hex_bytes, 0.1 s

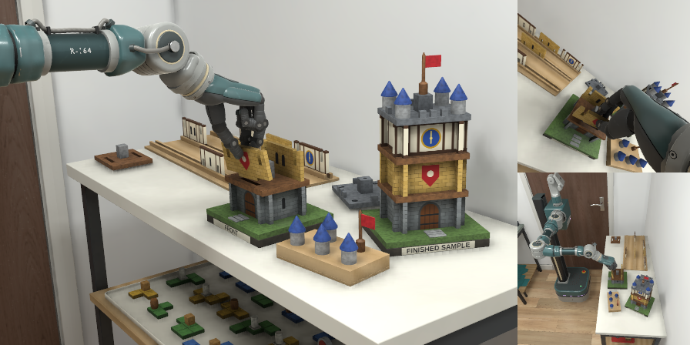R -37 301 1162, 17 98 12, 81 -21 54, 2, tips 15 36 124, 24 53 126, 7 55 125, -11 43 56, -22 42 51. Base. Camera 438, -1 28 96, 100 4 0

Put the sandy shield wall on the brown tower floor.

8088108047C082787DFFF800800800800800800800800800800800800800800800800800800
